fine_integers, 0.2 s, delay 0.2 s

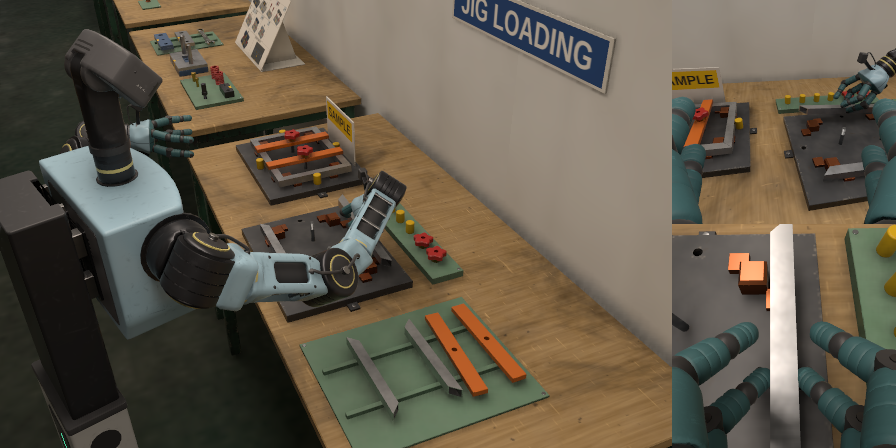R 620 72 76, 19 67 -72, 96 -27 0, 33, tips 19 -24 131, 19 25 131, -19 16 133, -19 -16 132. L 354 402 266, 90 -42 -12, -42 -91 1, 112, tips 19 66 131, 19 -66 131, -19 -66 131, -19 66 131. Base. Camera -247 -1053 966, 49 69 -54, 80 -60 -4
62011,7242,7600,-20352,-15415,-8271,3273,1857,-2419,13132,1857,2474,13119,-1857,1574,13257,-1857,-1593,13230,35440,40199,26625,21065,-4611,18612,11170,1857,6611,13103,1857,-6614,13101,-1857,-6614,13101,-1857,6615,13100,0,0,0

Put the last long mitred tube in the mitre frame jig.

61470,7319,5861,-20462,-15320,-8288,3271,1858,-2418,13129,1857,2481,13115,-1857,501,12871,-1857,-569,12893,35423,40168,26643,21071,-4616,18612,11170,1857,6612,13103,1857,-6616,13100,-1857,-6616,13100,-1857,6616,13100,-12,-9,0
